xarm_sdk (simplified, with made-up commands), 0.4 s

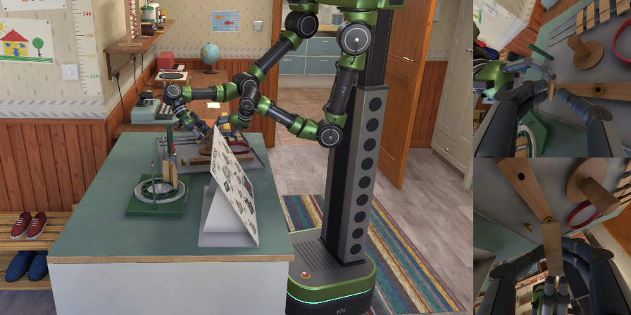R 580 -86 134, -71 0 -71, -30 -91 29, 20, tips 0 -17 144, 12 19 146, -12 20 146. L 533 -62 164, 61 -59 -52, -66 -2 -75, 16, tips 0 17 145, 12 -16 147, -12 -17 147. Base. Camera 993 1627 790, -28 -87 -39, -95 30 2
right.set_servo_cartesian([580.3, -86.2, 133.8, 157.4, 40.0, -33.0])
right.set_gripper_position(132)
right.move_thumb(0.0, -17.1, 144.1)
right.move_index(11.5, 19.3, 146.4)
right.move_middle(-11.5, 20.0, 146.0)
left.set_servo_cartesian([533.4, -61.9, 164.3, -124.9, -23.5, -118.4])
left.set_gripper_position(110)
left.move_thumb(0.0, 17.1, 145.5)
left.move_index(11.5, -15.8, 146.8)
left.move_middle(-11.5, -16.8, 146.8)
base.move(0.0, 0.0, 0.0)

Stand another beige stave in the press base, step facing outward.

right.set_servo_cartesian([580.6, -86.4, 133.5, 157.4, 40.0, -33.0])
right.set_gripper_position(33)
right.move_thumb(0.0, 6.0, 134.1)
right.move_index(11.5, -4.7, 136.4)
right.move_middle(-11.5, -1.4, 137.4)
left.set_servo_cartesian([539.8, -67.4, 158.0, -125.1, -22.1, -118.3])
left.set_gripper_position(0)
left.move_thumb(0.0, 9.1, 145.5)
left.move_index(11.5, -6.7, 146.9)
left.move_middle(-11.5, -7.6, 146.9)
